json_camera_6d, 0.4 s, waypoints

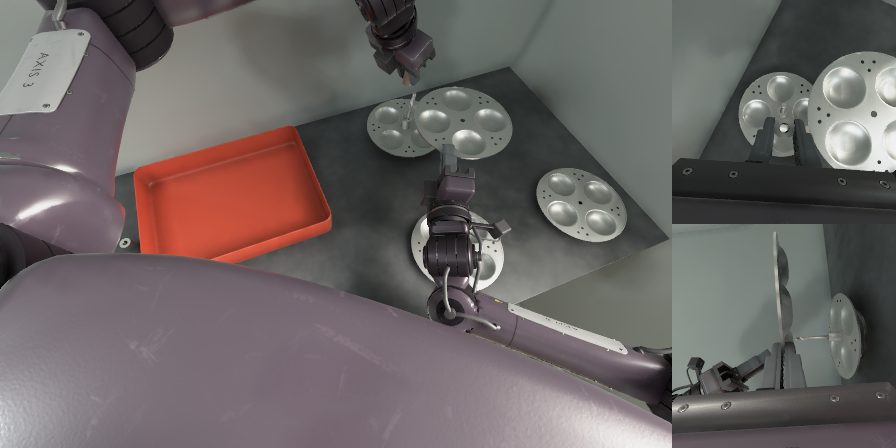R 209 -133 565, 15 -89 43, 0 44 90, 2. L 143 -294 592, 38 8 92, 65 68 -33, 20. Base. Camera 1367, 0 -44 -90
{"right": {"position": [0.209, -0.133, 0.565], "rotation": [0.989, 0.132, -0.066, 0.002, 0.437, 0.900], "gripper": 0.002}, "left": {"position": [0.143, -0.294, 0.592], "rotation": [0.656, -0.727, -0.204, 0.652, 0.681, -0.332], "gripper": 0.020}, "base": [0.000, 0.000, 0.000]}

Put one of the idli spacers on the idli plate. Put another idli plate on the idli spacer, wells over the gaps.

{"right": {"position": [0.132, -0.219, 0.621], "rotation": [0.991, 0.119, -0.057, 0.000, 0.431, 0.903], "gripper": 0.000}, "left": {"position": [0.142, -0.295, 0.593], "rotation": [0.655, -0.727, -0.204, 0.652, 0.681, -0.333], "gripper": 0.000}, "base": [0.000, 0.000, 0.001]}
